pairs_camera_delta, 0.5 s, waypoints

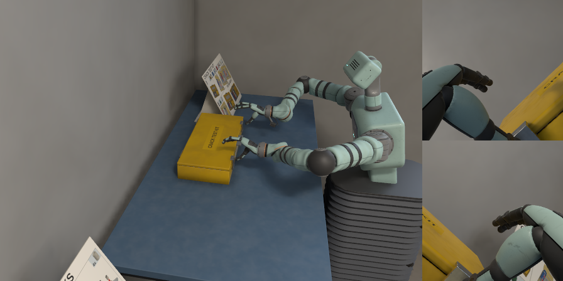R 150 -122 1908, -79 45 41, -58 -76 -30, 81, tips 14 -6 103, 18 89 104, 4 89 105. L 86 41 1618, -78 42 46, 58 78 25, 81, tips 12 5 103, 18 -89 104, 3 -89 105. Base. Camera 946, 2 -87 -49

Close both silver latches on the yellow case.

R: position x=+46 y=-16 z=-15 rotation rx=-1.0 ry=+1.7 rz=-5.9 thumb thumb_x=+0 thumb_y=-3 thumb_z=+0 index index_x=+0 index_y=+0 index_z=+1 middle middle_x=+0 middle_y=+0 middle_z=+0 | L: position x=+46 y=-14 z=-18 rotation rx=-1.5 ry=+3.9 rz=-5.1 thumb thumb_x=+1 thumb_y=+5 thumb_z=+0 index index_x=+0 index_y=+0 index_z=+0 middle middle_x=+0 middle_y=+0 middle_z=+0 | base forward=+0 left=+0 turn_left=+0.0
